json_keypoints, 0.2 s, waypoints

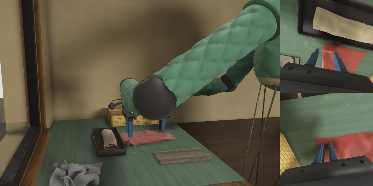R 620 -97 14, 5 4 -100, -70 71 -1, 15. L 681 173 66, 0 0 -100, 62 -79 0, 46. Base. Camera 141 1219 467, 41 -89 -18, -91 -42 1
{"right": {"points": [613.3, -101.6, 133.9, 631.8, -108.9, 14.3, 607.5, -84.1, 14.1]}, "left": {"points": [680.2, 173.0, 186.4, 701.0, 146.4, 66.6, 660.0, 198.6, 66.3]}, "base": [0.0, 0.0, 0.000]}

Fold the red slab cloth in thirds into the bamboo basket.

{"right": {"points": [619.6, -106.0, 133.6, 638.8, -112.4, 14.0, 613.8, -88.5, 13.7]}, "left": {"points": [680.3, 173.0, 186.3, 701.1, 146.5, 66.5, 660.1, 198.6, 66.2]}}
